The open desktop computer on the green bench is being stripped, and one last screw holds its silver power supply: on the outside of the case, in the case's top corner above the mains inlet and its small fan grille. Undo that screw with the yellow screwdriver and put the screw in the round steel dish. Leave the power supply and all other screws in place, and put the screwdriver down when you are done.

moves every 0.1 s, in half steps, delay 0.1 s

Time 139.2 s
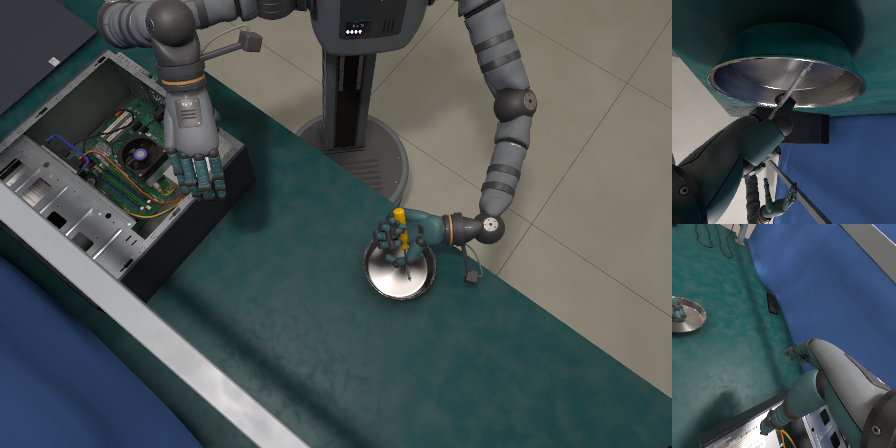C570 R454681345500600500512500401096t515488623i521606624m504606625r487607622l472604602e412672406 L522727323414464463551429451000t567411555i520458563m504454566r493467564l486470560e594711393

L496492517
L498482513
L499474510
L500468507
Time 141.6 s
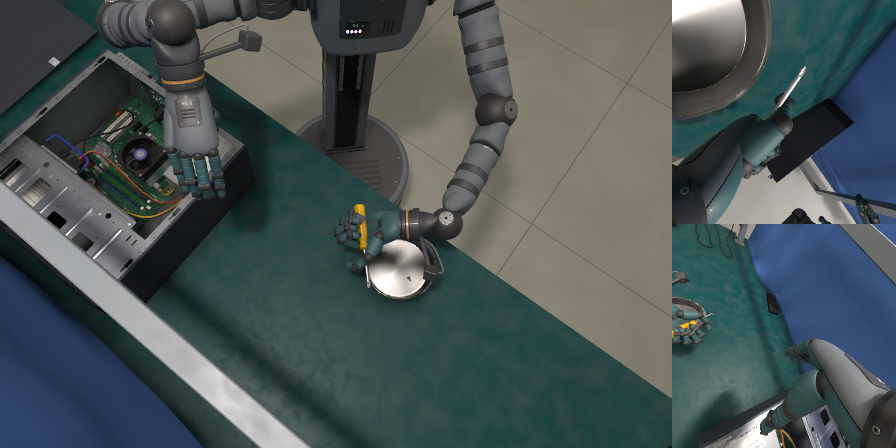C570 R454681345500600500512500401096t515488623i521606624m504606625r487607622l472604602e412672407 L502727332409459508541409505000t566411555i520458563m504454566r493467564l486470560e585714391

hold
hold
Lt523513504i500502504m500500507r497499510l498499509
Lt531522501i501502505m501499508l498499510
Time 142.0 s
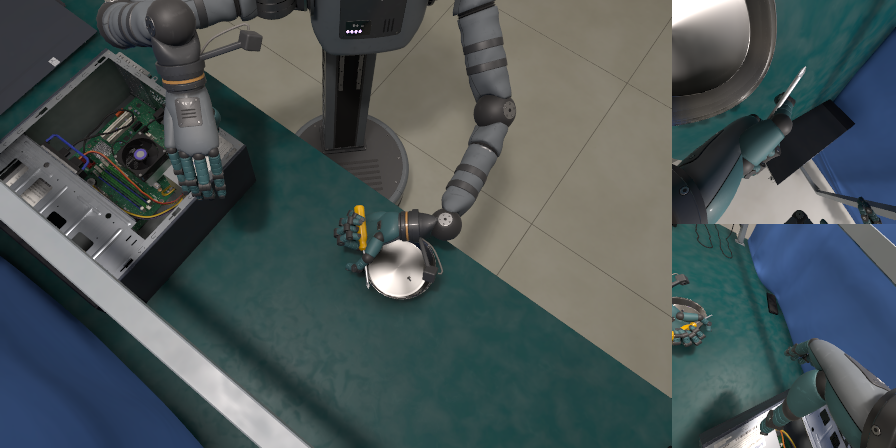C570 R454681345500600500512500401096t515488623i521606624m504606625r487607622l472604602e412672407 L501728332409459508541409504000t566411555i520458563m504454567r493467564l486470560e585714391

Lt527521500i501499508m501499508r497498510l496500509
Lt523525496i501498509m501497509r498497510l495498509
Lt523533490i500499508m500497509r499496510l496497509
Lt521535489i500500506m500496509r499495510l497496510
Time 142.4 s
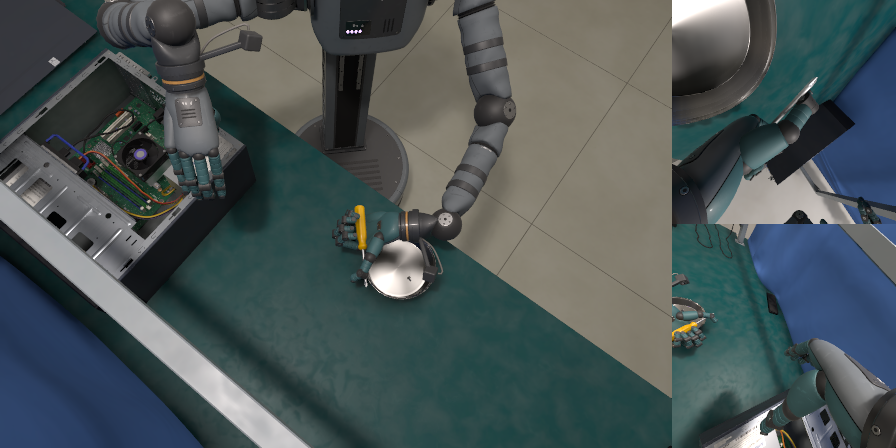C570 R454681345500600500512500401096t515488623i521606624m504606625r487607622l472604602e412672407 L501728332409459508541409504000t601436555i521458573m505453578r490464579l481469573e585714391

Lt514530489i500501505m500495509r499494510l496495509
Lt507519493i500501505m500496508r499493510l496496508
Lt504513501i500501504m500500505r500495508l495495508
Lt502509503i500501504m500502504r500497507l496496507
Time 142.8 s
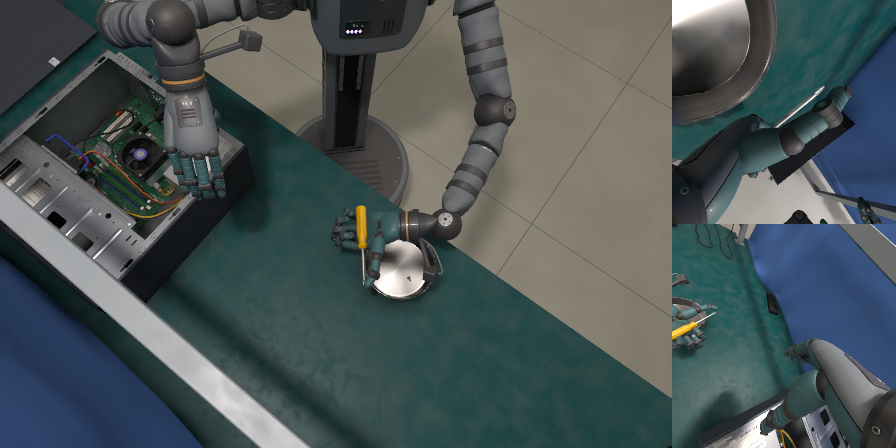C570 R454681345500600500512500401096t515488623i521606624m504606625r487607622l472604602e412672407 L501728332409459508541409504003t619471543i521459580m505448589r489457592l476463584e585714391

Lt502507503i500501504m500502504r500499505l497497506
Li500501504m500501504r500499505l498498505
Li500501505m500500505r500498505l499498504
Li500501504m500500505r500498505l499498504
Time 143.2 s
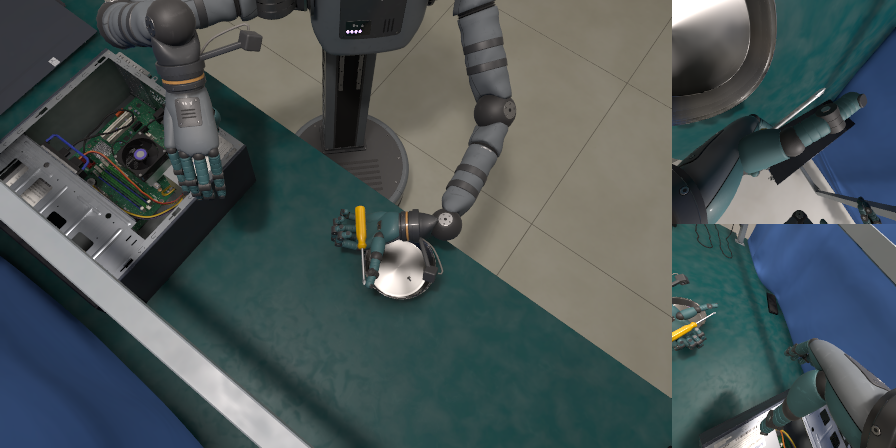C570 R454681345500600500512500401096t515488623i521606624m504606625r487607622l472604602e412672407 L501728332409459508541409504010t622480547i521461585m505450594r489455599l473459592e585714391

Li500501504m500500505r500498505l499498504
Li499500505m500500505r500498505l499498504
Li499500505m500500505r500498505l498498504
Li500500505m500499505r500498505l498498504
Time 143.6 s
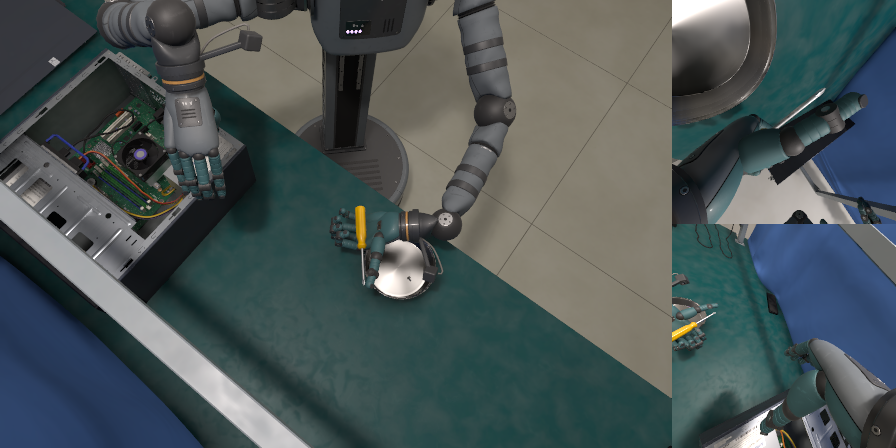C570 R454681345500600500512500401096t515488623i521606624m504606625r487607622l472604602e412672407 L501728332409459508541409504010t622480547i521462591m505450601r489452605l471457597e585714391

Li500500505m500499505r500498504l498498503
Li500500505m500498505r499498504l498497503
Li500499505m500498505r499497504l498497503
Li500499505m500498505r499497504l498497503
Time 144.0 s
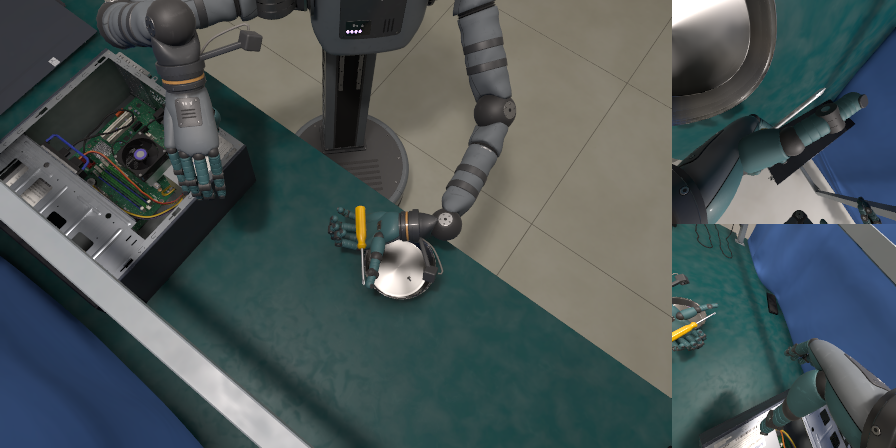C570 R454681345500600500512500401096t515488623i521606624m504606625r487607622l472604602e412672407 L501728332409459508541409504010t622480547i521461598m505448607r488449611l469454602e585714391

Li500498505m500498505r500497504l499498503
Li500498505m500498505r500497504l499498503
Li500498505m500498505r500497504l499497503
Li500498504m500498504r500497504l498496503
Li500498504m500497504r500496504l497496502
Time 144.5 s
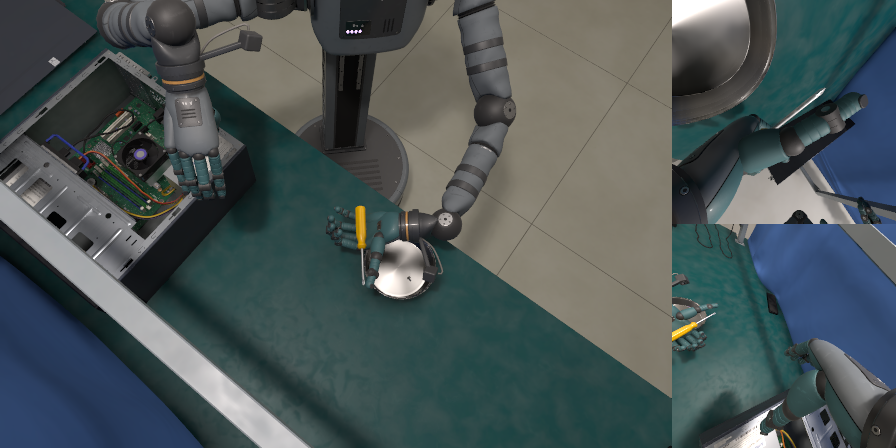C570 R454681345500600500512500401096t515488623i521606624m504606625r487607622l472604602e412672407 L501728332409459508541409504013t622480547i521459605m505445614r488445617l467450606e585714391

Lt498503507i500492510m499487509r500494503l500494502
Lt482516538i501478518m499492508r500497502l507490501
Lt454521561i500483515m499495506
Lt423515566i500487509m500502502
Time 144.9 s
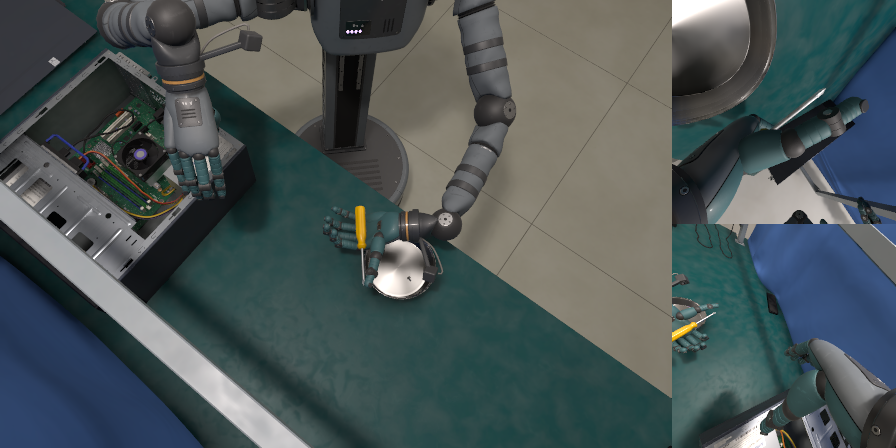C570 R454681345500600500512500401096t515488623i521606624m504606625r487607622l472604602e412672407 L501728332409459508541409504027t619484557i521450617m504435623r488439621l466443609e585714391

Lt409500543i500499502m500504501
Lt434494519m500504500l501497500
Ll501499500
Lt490495500l501500500
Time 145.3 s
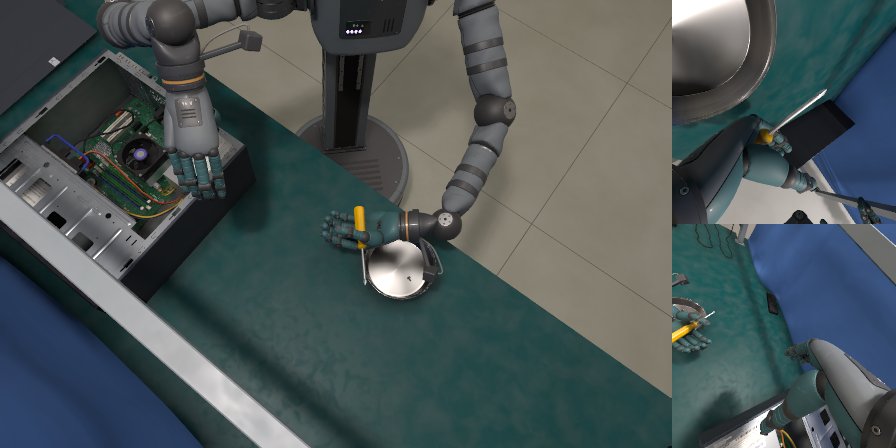C570 R454681345500600500512500401096t515488623i521606624m504606625r487607622l472604602e412672407 L501728332409459508541409504043t525497625i521439625m504438626r488440622l471437609e585714391

Lt498493500
Lt499488500
Lt500485500
Lt500483499
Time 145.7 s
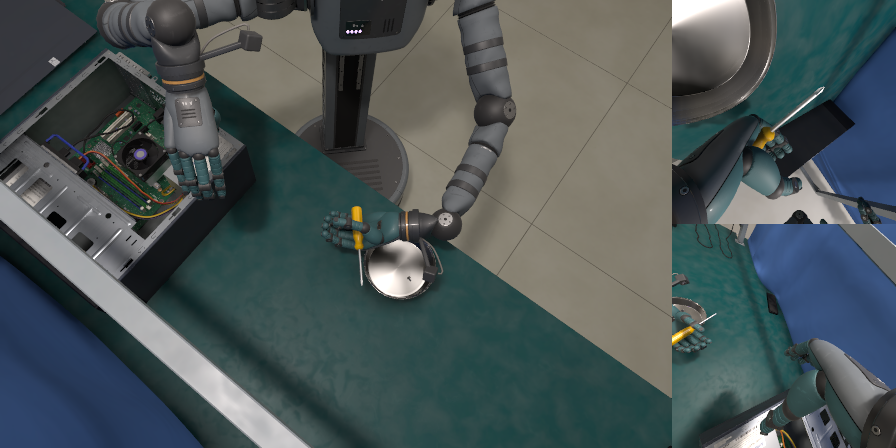C570 R454681345500600500512500401096t515488623i521606624m504606625r487607622l472604602e412672407 L501728332409459508541409504035t515489625i521439625m504439625r488440622l472437609e585714391

Lt500483499
Lt500491498i500504499m500502499
Lt502482495i499510497m500506498l501501500
Lt503472488i499516493m500509496
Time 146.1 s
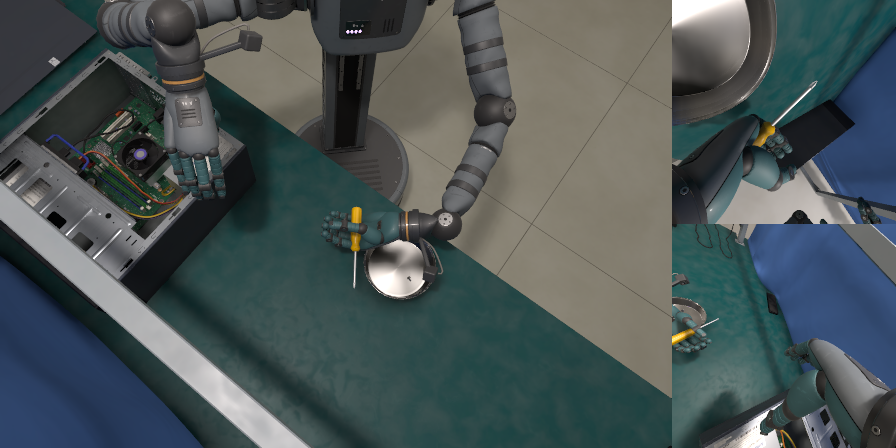C570 R454681345500600500512500401096t515488623i521606624m504606625r487607622l472604602e412672407 L501728332409459508541409504015t515470624i521440625m504440625r488440622l472437609e585714391

Li499516494m501510497r500509500
Lt501486494i499511496r500510500l500501500
Lt501497500i499508499m500502501
Lt499512505i500491502m499490503r500493500l500499500
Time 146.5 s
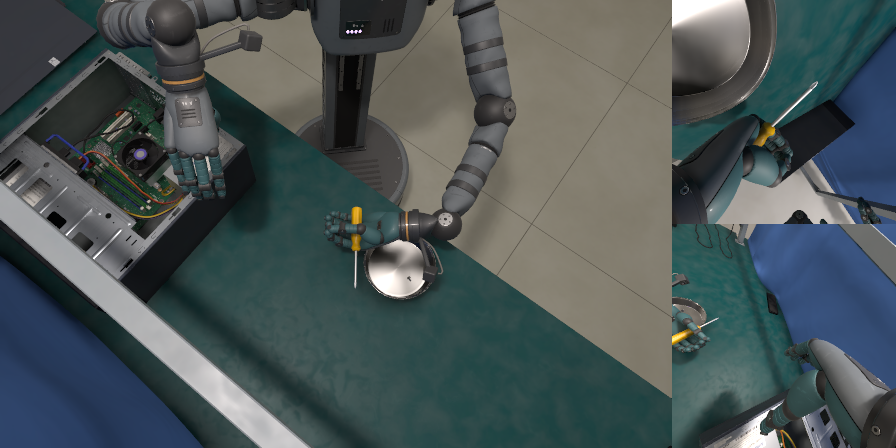C570 R454681345500600500512500401096t515488623i521606624m504606625r487607622l472604602e412672407 L501728332409459508541409504000t516455619i521448623m505449622r488446622l473438609e585714391

Li501489503m499490503r500492500
Li502487502r500492500
Li501496501r500497500
Li500501499
